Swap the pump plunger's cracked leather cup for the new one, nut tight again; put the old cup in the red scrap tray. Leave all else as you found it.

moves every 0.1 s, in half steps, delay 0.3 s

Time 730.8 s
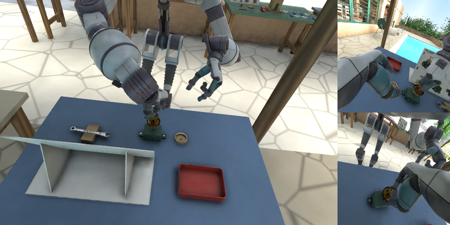C544 R501641394500600500556500583002t525543633i527573636m509556578e431574461 L541625415434564460449500586036t521481653i521403654m508446593e617646547

R497498501499604497500i499505499m500500507e373524545
R499498502498598495500i500502500m500500507
R501496503498590495500t499500500m500500507e402498540
R501500503500584496500m500499506
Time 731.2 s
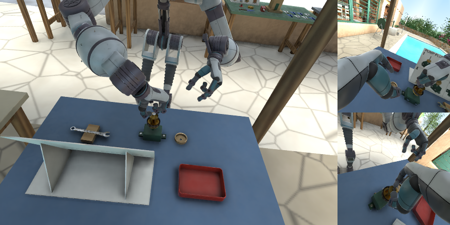C544 R500641394497600500595503532008t525539633i526578635m509555583e409578468 L541625415434564461449500586036t521481653i521403654m508446593e617646547

R500498500498578495500m500499506
R501500503497572497500
R501500503497570497500e464510522
R503498503499570497500e482552527
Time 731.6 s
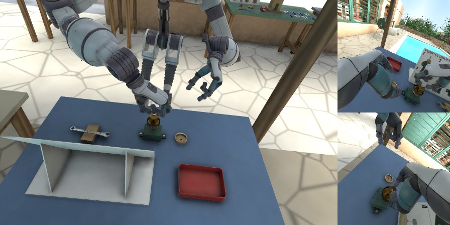C544 R500641394498600501596502472008t524538633i526578635m509555591e393576474 L541625415434564460449500586036t522481653i521403654m508446593e617646547

R501504503499572497500e498584530
R500500500498574499500
R500502500497580501500
R502500501497586501500
